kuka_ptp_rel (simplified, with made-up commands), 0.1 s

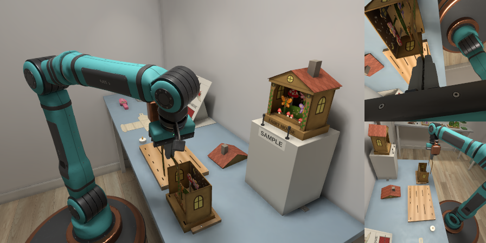R joints 65 -6 98 10 104 -147, 299 -413 229, 4 32 -95, -99 12 0, 1. Camera 65 -889 587, 46 78 -44, 85 -52 -3

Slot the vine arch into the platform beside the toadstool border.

PTP_REL {A1 -0.36, A2 0.30, A3 1.48, A4 0.05, A5 -1.81, A6 0.05}
GRIP(0.0)
